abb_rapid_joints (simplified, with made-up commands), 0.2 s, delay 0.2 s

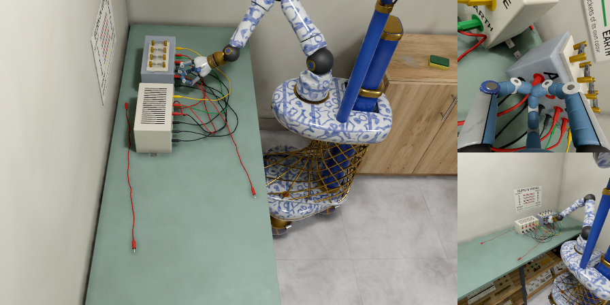R joints 51 52 58 124 19 -38 3, 642 -3 95, 85 9 -52, 35 -84 42, 1, tips 0 -11 133, 3 2 129, -10 4 133. Torso joints 487. Base. Camera 437 1528 1397, -2 -65 -76, -100 -6 7
MoveAbsJ [51.3,51.5,57.5,124.4,19.1,-37.9,3.3], v10, fine, tool0;
g_MoveTo 0.9;
Set_thumb [0.0,-11.0,133.0];
Set_index [3.5,1.7,129.3];
Set_middle [-9.6,4.5,132.8];
Set_torso [487.2];
Set_base [0.0,0.0,0.0];

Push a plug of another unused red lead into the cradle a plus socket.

MoveAbsJ [52.1,51.4,57.9,125.9,18.0,-39.1,4.0], v30, fine, tool0;
g_MoveTo 18.7;
Set_thumb [0.0,-18.7,132.8];
Set_index [17.0,9.1,132.7];
Set_middle [-17.0,10.0,133.0];
Set_base [0.6,0.1,0.0];
